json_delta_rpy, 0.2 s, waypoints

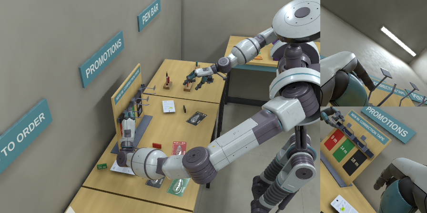R 583 -373 173, 56 11 -82, 71 45 54, 55, tips 21 7 154, 24 110 156, 8 56 111. L 810 140 252, 33 -94 1, 0 -1 -100, 24, tips 21 -26 153, 22 -87 155, 9 -54 84. Base. Camera 247 1332 1183, 26 -79 -56, -96 -29 -4

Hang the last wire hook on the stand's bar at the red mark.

{"right": {"position": {"x": -0.1, "y": 0.0, "z": 0.1}, "grip": 0.97, "thumb": {"thumb_x": 0.0, "thumb_y": -21.0, "thumb_z": -2.0}, "index": {"index_x": 10.0, "index_y": 20.0, "index_z": -2.0}, "middle": {"middle_x": 1.0, "middle_y": 71.0, "middle_z": 44.0}}, "left": {"position": {"x": -0.1, "y": 0.0, "z": 0.1}, "grip": 0.08, "thumb": {"thumb_x": 0.2, "thumb_y": -4.2, "thumb_z": -0.5}, "index": {"index_x": 0.4, "index_y": 3.8, "index_z": -0.5}, "middle": {"middle_x": 0.0, "middle_y": -0.1, "middle_z": -0.4}}}
